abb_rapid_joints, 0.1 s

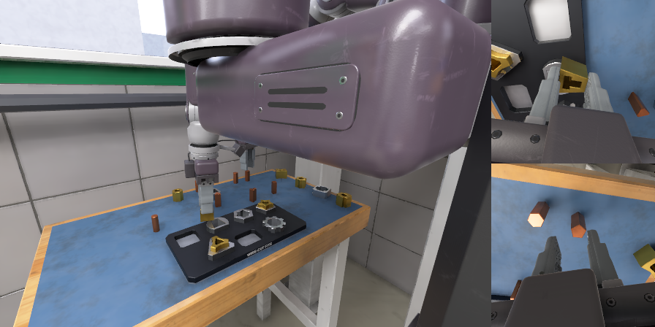R joints -3 65 32 47 1 36 -16, 543 -162 869, -1 1 -100, 32 -95 -1, 34. L joints -17 20 81 71 -17 8 106, 329 117 875, 1 4 -100, 95 -30 0, 31. Torso joints 854. Base. Camera -139 320 1134, 78 -55 -29, -57 -82 -1
T_ROB_R: MoveAbsJ [-3.0,64.6,32.2,47.4,0.6,36.4,-16.2], vmax, fine, tool0;
T_ROB_R: g_MoveTo 33.7;
T_ROB_L: MoveAbsJ [-16.8,20.2,80.7,71.3,-16.7,8.0,106.0], vmax, fine, tool0;
T_ROB_L: g_MoveTo 31.5;
Set_torso [854.0];
Set_base [0.0,0.0,0.0];

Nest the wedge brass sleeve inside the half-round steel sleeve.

T_ROB_R: MoveAbsJ [-2.4,67.1,30.4,45.1,0.2,37.6,-16.5], vmax, fine, tool0;
T_ROB_L: MoveAbsJ [-19.6,19.0,82.4,72.5,-7.9,6.1,113.9], vmax, fine, tool0;
T_ROB_L: g_MoveTo 0.0;
Set_base [0.1,0.1,0.0];
